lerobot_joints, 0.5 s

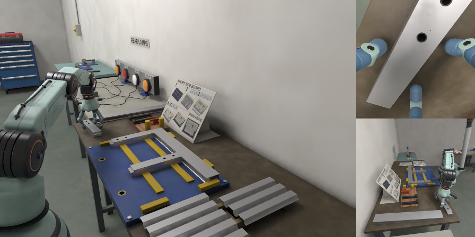R joints -51 65 33 -9 75 61, 427 542 806, 2 0 -100, 99 -15 2, 77, tips 0 -46 147, 40 24 147, -40 24 146. Torso joints 181. Base. Camera -140 -718 1347, 64 68 -37, 72 -69 -1
{"j1.pos": -50.5, "j2.pos": 64.8, "j3.pos": 32.8, "j4.pos": -9.4, "j5.pos": 75.0, "j6.pos": 60.9, "grip.pos": 54, "thumb_x.pos": 0.0, "thumb_y.pos": -46.4, "thumb_z.pos": 146.9, "index_x.pos": 40.4, "index_y.pos": 23.6, "index_z.pos": 146.8, "middle_x.pos": -40.3, "middle_y.pos": 23.8, "middle_z.pos": 146.5, "t1.pos": 181.2, "forward.pos": 0.0, "left.pos": 0.0, "turn_left.pos": 0.0}

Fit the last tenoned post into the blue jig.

{"j1.pos": -50.4, "j2.pos": 65.7, "j3.pos": 32.6, "j4.pos": -9.3, "j5.pos": 74.6, "j6.pos": 60.9, "grip.pos": 45, "thumb_x.pos": 0.0, "thumb_y.pos": -37.4, "thumb_z.pos": 146.9, "index_x.pos": 32.9, "index_y.pos": 19.1, "index_z.pos": 146.8, "middle_x.pos": -32.8, "middle_y.pos": 19.3, "middle_z.pos": 146.5, "t1.pos": 181.2, "forward.pos": 0.1, "left.pos": 0.0, "turn_left.pos": 0.0}
